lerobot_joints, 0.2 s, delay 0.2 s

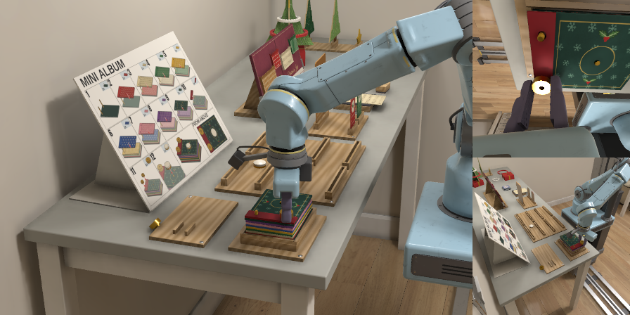R joints -92 45 -65 107 28 72 152, 375 365 69, 0 1 -100, 25 -97 -1, 23. Torso joints 419. Camera 28 1584 683, 32 -87 -38, -94 -33 -2
{"j1.pos": -91.8, "j2.pos": 45.4, "j3.pos": -65.5, "j4.pos": 106.8, "j5.pos": 28.3, "j6.pos": 71.7, "j7.pos": 152.1, "grip.pos": 32, "t1.pos": 418.6}

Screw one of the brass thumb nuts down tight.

{"j1.pos": -91.9, "j2.pos": 45.8, "j3.pos": -65.7, "j4.pos": 106.6, "j5.pos": 28.6, "j6.pos": 72.1, "j7.pos": 153.0, "grip.pos": 25, "t1.pos": 418.6}
